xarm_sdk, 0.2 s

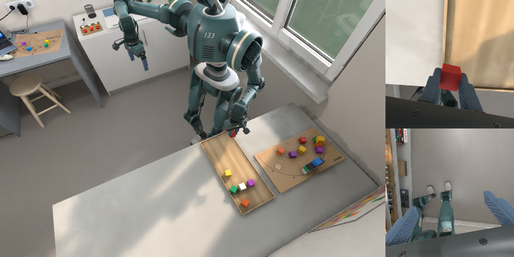R 348 -229 355, 0 0 -100, 0 -100 0, 110. L 191 322 71, 1 0 -100, 88 -48 1, 29. Base. Camera 763 606 1050, -37 -40 -83, -70 72 -3
right.set_servo_cartesian([347.8, -228.9, 355.1, -179.9, 0.0, 0.0])
right.set_gripper_position(850)
left.set_servo_cartesian([191.2, 321.9, 71.3, 179.5, -0.2, 61.4])
left.set_gripper_position(223)
base.move(0.0, 0.0, 0.0)

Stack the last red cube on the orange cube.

right.set_servo_cartesian([347.9, -229.0, 355.0, -179.9, 0.0, 0.0])
left.set_servo_cartesian([160.3, 364.5, 87.9, 180.1, -0.4, 58.4])
left.set_gripper_position(161)
